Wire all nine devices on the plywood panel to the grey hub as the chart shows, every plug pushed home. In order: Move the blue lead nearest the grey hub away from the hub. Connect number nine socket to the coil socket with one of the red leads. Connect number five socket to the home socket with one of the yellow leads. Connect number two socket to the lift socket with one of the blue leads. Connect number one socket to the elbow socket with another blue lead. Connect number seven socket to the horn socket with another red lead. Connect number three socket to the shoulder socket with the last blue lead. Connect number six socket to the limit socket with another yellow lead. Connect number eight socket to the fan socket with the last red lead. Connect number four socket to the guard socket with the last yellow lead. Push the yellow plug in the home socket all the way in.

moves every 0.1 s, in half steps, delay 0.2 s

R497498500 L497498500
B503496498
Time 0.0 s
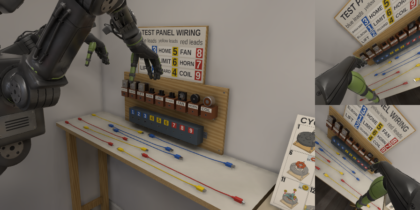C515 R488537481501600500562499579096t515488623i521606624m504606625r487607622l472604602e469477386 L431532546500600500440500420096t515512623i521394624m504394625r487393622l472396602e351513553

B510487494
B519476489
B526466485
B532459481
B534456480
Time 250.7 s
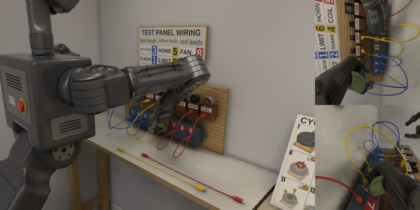C515 R510610542549571551426503567001t517536624i516560625m507545563r490543556l478542551e528527447 L455579554481571567404502471016t516475624i515431626m506456574r490460566l478460559e382525560

R500498497
R495498493
R495498493
hold
hold
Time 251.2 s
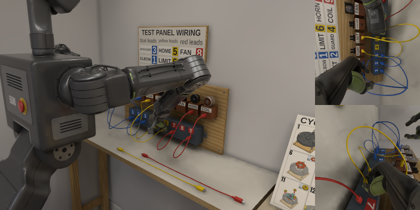C515 R510610541549570551426503567001t516536623i516560625m507545563r490543556l478542551e528527446 L455579555481571567404502471016t516475624i515431626m506456574r490460566l478460559e382525560

Rt504530486i506469484
Rt501511496i502489496
Rt500499500i500501500
Rt500497500i499503500
Rt500496500i499504500
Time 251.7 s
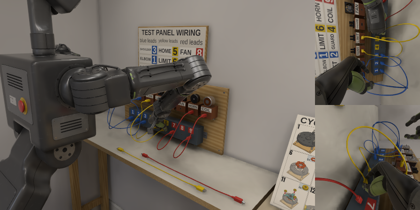C515 R509610541549570551426503567003t515535624i516561625m507545563r490543556l478542551e528527446 L454578554481571567404502471016t516475624i515431626m506456574r490460566l478460559e382525560

Rt501491500i500508500m500499505r500499502l501498502
Rt500492500i500505500m500499504r500498506l501497503
Rt500495501m500499508r500500505l501498505
R498494496m500500506r500499503
R483478483502500501500m500500503r500500502l500499503
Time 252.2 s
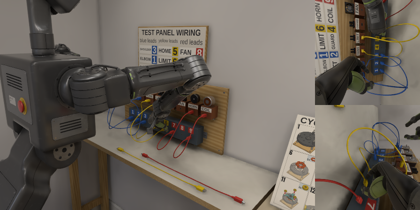C515 R509610541549570551426503567016t515525624i515568626m507544567r490541560l479539554e528527446 L454578554481571567404502471016t516475624i515431626m506456574r490460566l478460559e382525560

R466460466503504500500t500501500m500500502r500500502l500500502e502468488
R449464446503514500500m499500502r500500502e501468490 L497492495502496501500
R440480431500524500500r500500502l500500502e498486499 L495488493502494501500
R443488428500532500500m500500502e495498509 L496486492500492500500
R453490432500534500500r500500502l500500501e490500518 L495486493500492500500
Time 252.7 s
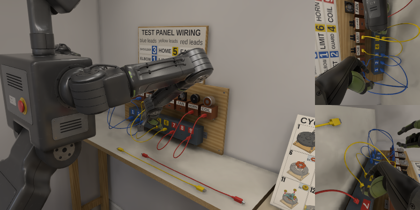C515 R500604532552570548431502572015t515525625i515569626m506543573r490541564l479539558e529522444 L454578554479571567405501469016t516475624i515431626m506456574r490460566l478460559e383524560

R468488439500536500500r500499501 L495488493500492500500
R487480450500536500500 L495490493500492500500
R508476460498536499500 L497492495500492500500
R526472467498536499500 L497492495502494501500
R536468470500536500500 L497492495502494501500
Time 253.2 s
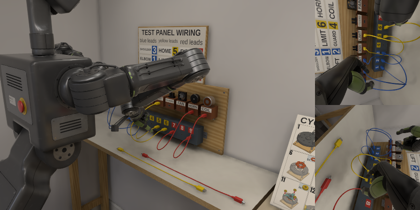C515 R492600515565570529458501591015t515525625i515569626m507543574r490540566l478538559e527522447 L453575553474571565408501462016t516475624i515431626m506456574r490460566l478460559e386523560

R540466468501536498500e501480490 L495492493500492500500
R540466465501534498500e500478487 L495492493500492500500
R541464461500534500500 L495494493502494501500
R540462455500536500500 L495494493502494501500
R541460451501536498500 L494494492500494500500
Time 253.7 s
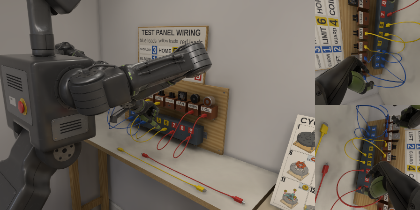C515 R503591505571570506491500600015t515525625i515569626m507543574r490540566l478538559e527518444 L451574552470571564410501456016t516475624i515431626m506456574r490460566l478460559e388523559

R541460448501536498500 L491494492500494500500e508488496
R540458447500536500500 L488494492500492500500e510482495
R539458441500536500500 L486492491500492500500e507480495
R539456439501534498500 L485492490502494501500e508480494
R539454436501534498500 L482492490500492503500e504478495
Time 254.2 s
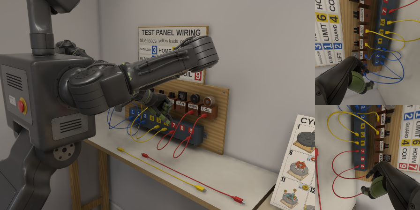C515 R514580491568571483525500597015t515525625i515569626m507543574r490540566l478538559e530513435 L449573550465571562413501450016t516475624i515431626m506456574r490460566l478460559e391520559

R536456442500534500500 L482492490499492502500e501480496
R521472463500522500500 L490494494
hold
R500498500
L497498500
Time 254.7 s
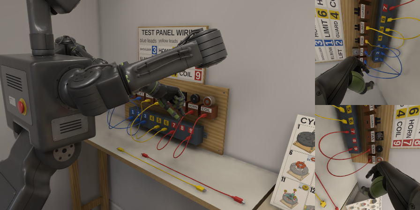C515 R522571476562572467549498587015t515525625i515569626m507543574r490540566l478538559e533508422 L446571548462570560416500446016t516475624i515431626m506456574r490460566l478460559e391515557

B500500499
B500500489
B500500472
B500500456
B500501450
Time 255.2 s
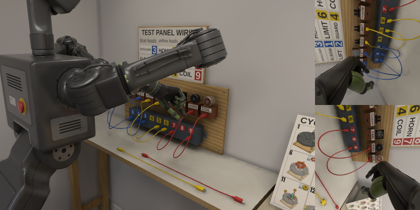C515 R523571474561571465551499586015t515525625i515569626m507543574r490540566l478538559e532508421 L448571548463571560415500448016t516475624i515431626m506456574r490460566l478460559e393515558

B500501453
B500500466
B500500485
hold
hold
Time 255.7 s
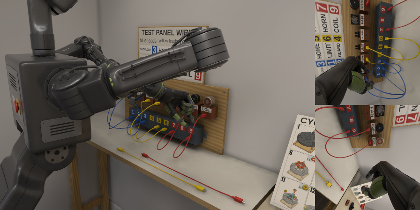C515 R528571456555571456564499577015t515525625i515569626m507543574r490540566l478538559e528508402 L465571541473570566408500462016t516475624i515431626m506456574r490460566l478460559e413515559

hold
hold
hold
R521518480500502500500 L511526469500492500500e556488475
R542538464 L523554440500486500500e608480445
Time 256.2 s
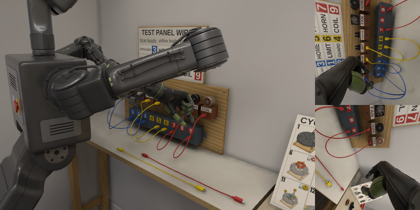C515 R528571457555571456564499577015t515525625i515569626m507543574r490540566l478538559e528508402 L464571541473570566408500462016t516475624i515431626m506456574r490460566l478460559e413515560

R554548455502502501500 L532562428500484500500e619480426
R556550451502504501500 L532562428500482500500e612492419
R553550452 L529562434500482500500e597524429
R550550457500502500500e498544436 L529564438500484500500e583552437
R548550461500502500500e496560435 L528566440498484499500e567574444
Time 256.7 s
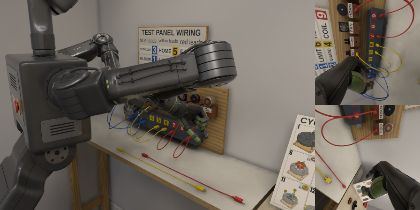C515 R541583446553572455566499575015t515525625i515569626m507543574r490540566l478538559e530515389 L472586525463570561414500449016t516475624i515431626m506456574r490460566l478460559e437512545

R545550462500502500500e491566435 L528568440498484499500e557582450
R546548460e487560439 L529566438498484499500e547586446
R549546459501502498500e484544447 L529566438500484500500e540584440
R549546459 L528566440500484500500e535576432
R547546463500502500500e487528462 L528562447498484499500e527564433
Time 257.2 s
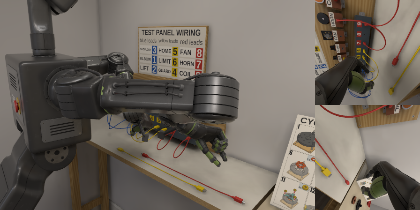C515 R555597435552571453567500574015t515525625i515569626m507543574r490540566l478538559e528530372 L480605508454570554423499436016t516475624i515431626m506456574r490460566l478460559e456531528

R539546476e490532481 L532546472498488499500e514550455
R527544493 L532528500e502534485
R515528502501500498500 L522514510499498497500e498524496
R505514503 L509506508e498516499
L502500504e498510499
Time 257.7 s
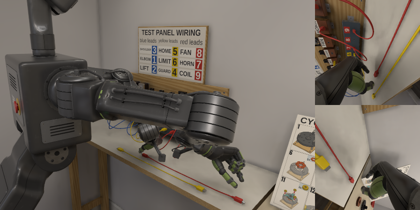C515 R566611428551571452568500573015t515525625i515569626m507543574r490540566l478538559e525537366 L489618500448570549431499428016t516475624i515431626m506456574r490460566l478460559e461547515

R498498499 Le498506499
hold
hold
R497498501
hold
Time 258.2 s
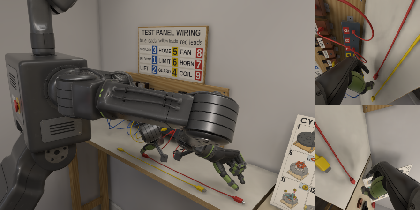C515 R567612428552571452568499573015t515525625i515569626m507543574r490540566l478538559e526538367 L490619500448570549431499428016t516475624i515431626m506456574r490460566l478460559e461550515

hold
hold
hold
R497496501 L497498501
R496496502
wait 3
R498524496 L496504500500502500500
R495548493500498500500 L494512499501504498500
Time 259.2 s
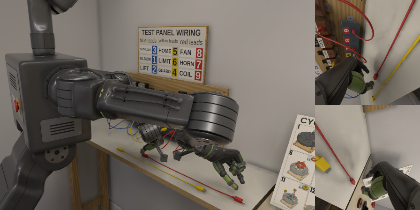C515 R567612428552571452568499573015t515525625i515569626m507543574r490540566l478538559e526538367 L490619500448570549431499428016t516475624i515431626m506456574r490460566l478460559e461550516

R495548493 L496516500e497522498
R498536496 L496516500501502498500e496524500
R497526498 L497518501e495524497
R497516501 L497516501
R497508501 L497508501
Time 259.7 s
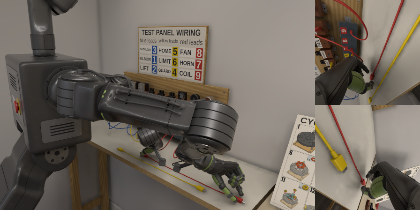C515 R567623427552571453568499574015t515525625i515569626m507543574r490540566l478538559e526543369 L489623500450570551429501429016t516475624i515431626m506456574r490460566l478460559e460553516

R497504501500498500500
hold
R498502499t502500500
Rt502506500i501495500 Lt501495500i500506499
R497498498 L497500501i500506500
R496496500i501495500 L496496500i500506500
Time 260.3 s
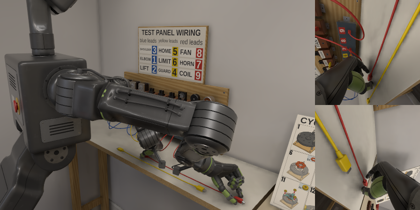C515 R566624427553571453567499574015t514525625i515568625m507543574r490540566l478538559e527543370 L489624500450570551429501429015t514474624i515431626m506456574r490460566l478460559e459556515

R496496500t501505500i501494500 Lt501495500i501505500
Rt501505500i501494500 Li501506500
Rt500505500i500494500 Lt500496500i501506500
Rt500505500i500493500 Lt500496500i500506500
Rt500505500i501493500 Lt500496500i501507500
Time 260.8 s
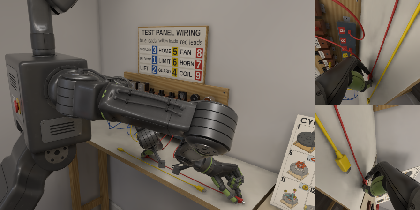C515 R566624427552571453567499574005t515533625i516562626m507543574r490540566l478538559e527543369 L489624500450570551429501429005t515468624i516439626m506456574r490460566l478460559e459555515

Rt501504499i501495498 Lt501497499i501505498
R498494499t501508497i502491496m500500498r500501498l501501499 L497496501t501494498i502507497m500500497r500500497l501500498
R497476498t501512495i502487494m500500497r500500497l501501497 L497482498t501495498i501505497e505482499
R492454498t501509497i501492497m500500497 L494466494m500500497r500500497l501500497e511462497
R477444487500498500500t501505498i501496498m500500497r500500497l500500497 L481460485500502500500m500500497r500500497e514452492
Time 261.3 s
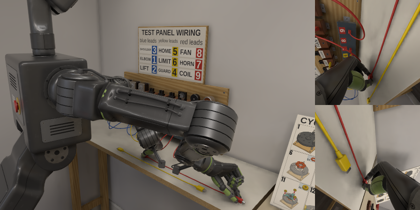C515 R566623427552571453567499574000t515535625i516558626m507543574r490540565l479539559e526543369 L489624500450570551429501429002t515467625i516443626m506456574r490460565l478460559e459555515

R463444481500494500500i501496499m500500497r500500497 L469460482500506500500m500500497l500500498e513446494
R458460497500482500500t501506498i501494498m500500497l500501498 L469448505500512500500m500500497r500499498l500499498e500442521
R458480520500470500500t501507498i501493498m500500497r500501498 L478434534500518500500t501494498i501507498m500500497r500499498
R459490534500464500500t500505498i500494498m500500497l500501498e485508478 L484426551499520502500t501492498i501508498m500500497r500499498l500499498
R459494539500464500500t500505499m500501498e487508479 L485430554499522502500t500495499i500505499r500499498e466448559
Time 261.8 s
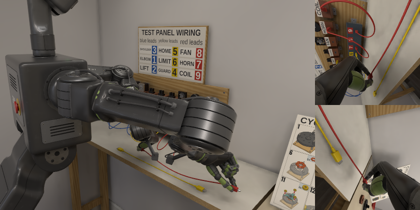C515 R560611425555572457562499579001t515535624i516559626m507543569r491540561l479540555e522539359 L484613498453571553426501433002t515466624i516443625m506456569r490460561l479460555e461542517

R458494540501464498500r499501499e495500488 L488432549500522500500e461456563
R453496545503464499500i501495499l500500501 L492436546502522501500
R446498550502464501500m500500501 L496438544502522501500i501505498m500500501
R441500554500464500500 L498444540502522501500
R438502559500464500500 L501450538500520500500
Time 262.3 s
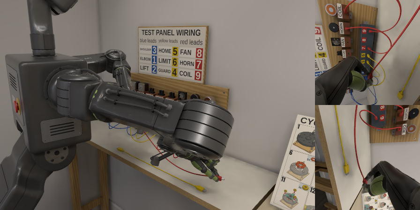C515 R549610436567571479531499595001t515535624i516558625m507544566r490542559l478541553e520540356 L482595512465571561413500450002t515466624i516443626m506456566r490458559l478459553e452527534

R432504565502462501500e520506542 L505452535500520500500
R431502567502464501500 L507458532500520500500
R429500567499464502500 L507462532500522500500
R425500565499464502500 L506466529500522500500
R424498564502464501500e521506560 L505474528500522500500e454472524
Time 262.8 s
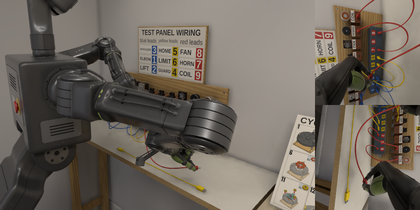C515 R532611454570572503497498600001t515535624i516559626m507544567r490542559l478541554e525542365 L484581522478570567405500469002t515466624i516443625m507456567r490458559l478459553e439515544

R423494562502464501500e519502564 L503480527500522500500e454480524
R423490562502464501500e515502566 L502484524500520500500
R426490564502464501500e514498568 L502492524500522500500
R438488568500464500500e511490573 L502496524498524499500
R464490578500464500500e509478568 L500498523498526499500
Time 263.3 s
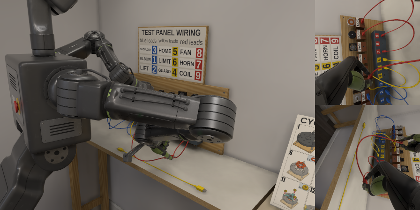C515 R511611473564572527463498593001t515535624i516559626m507544567r490542559l478541554e531543383 L486575530492570571401500489002t515466624i516443625m507456567r490458559l478459553e427509551

R490492589502468501500e507470564 L500502521500528500500
R522492589502474501500t502506498i501493498 L497506517500528500500
R548494585502480501500t502508498i501492498m500500499l501500499 L496508514500524500500
R564498581501486503500t502509497i501491497m500500498r500501498 L497508510500522500500
R570498575502490501500t501510497i501490496m500500497l500501498 L496510507500522500500
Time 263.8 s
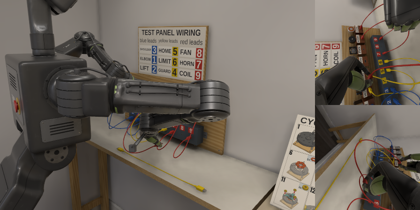C515 R504609497553572545437498577001t515535624i516558626m507544567r490542559l478541554e533537402 L488575536510571570401499515002t515466624i516443625m507456567r490458559l478459553e412510558

R565498568500490500500t501511497i502489496r500501498 L496508507498520499500
R557496558500492500500t501511496i502489496 L496506507498516499500
R537496540502494501500m500501499r500500499l500500499 L495504504500510500500
R520498518t501510497i501491497 L497502501500506500500
R509498505t501508498i501492498
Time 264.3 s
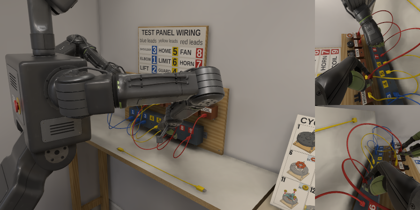C515 R521608517547572551429497570000t516536624i516558625m507544564r490543557l478542552e531531415 L487578538524571566406500534002t515466624i516443625m507456567r490458559l478459553e401513562

Rt500505499i500495499l501500500
Rm500499502r500500501l501500501
Rr500499502l501499502
Rm500499503r500499502
hold
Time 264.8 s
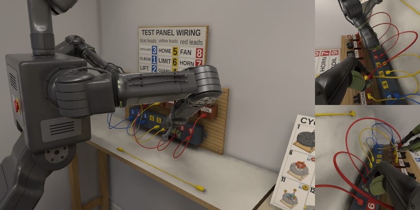C515 R524608520546572552428497569001t515535624i516559626m507545564r490543557l478542551e530531417 L487579539525571566407500536002t515466624i516443625m507456567r490458559l478459553e400514563

hold
hold
R499498497
R500500496 L500496496
hold
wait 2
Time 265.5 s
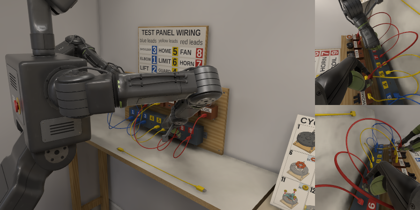C515 R524609520546572552428497569001t515535624i516558626m507544566r490542559l479541553e531532417 L488578538525571566407500536002t515466624i516443625m507456567r490458559l478459553e400514562

hold
hold
Lt502494498i501504499r500500501l501500501
hold
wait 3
Lt500496499i500505498
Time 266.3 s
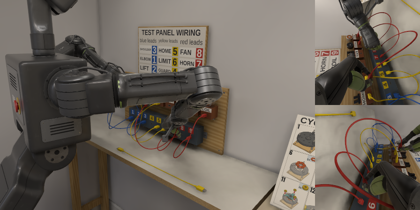C515 R524609520546572552428497569001t515535624i516558626m507544566r490542559l479541553e531532417 L488578538525571566407500536001t516466624i517442626m507456567r490458560l479459554e400514562

hold
hold
hold
R503498499499496497500
R506498501498492496500
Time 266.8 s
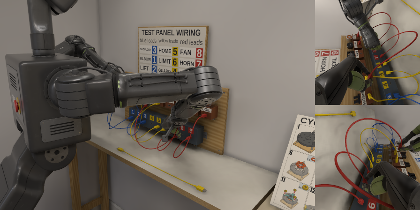C515 R524609520546572552428497569001t515535624i516558626m507544566r490542559l479541553e531532417 L488578538525571566407500536002t515466624i516443625m507456567r490458560l479459554e400514562

R506500506498494496500
R504502509
R502502508
R503500506
R504498505 L499498497
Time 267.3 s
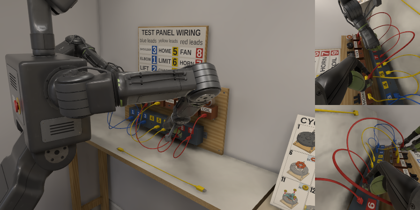C515 R526609521546572552425500566001t515535624i516558626m507544566r490542559l479541553e530530420 L488578538525571566407500536002t515466624i516443625m507456567r490458560l479459554e400514562

R502498504
R503498502
Rt500506498i501493497l500500501
Rt500507498i501492497m500500499l500501500
Rt500509497i501491497m500500498r500501499l500501499
